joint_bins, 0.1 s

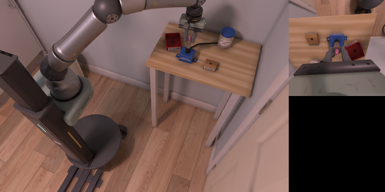R joints 60 43 19 64 -13 74 -45, 447 -494 135, 0 0 -100, -3 100 0, 27. Torso joints 456. Base. Camera -360 -642 890, 48 25 -84, 40 -92 -5

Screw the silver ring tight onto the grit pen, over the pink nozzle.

123 127 118 128 135 127 167 0 128 128 128 128
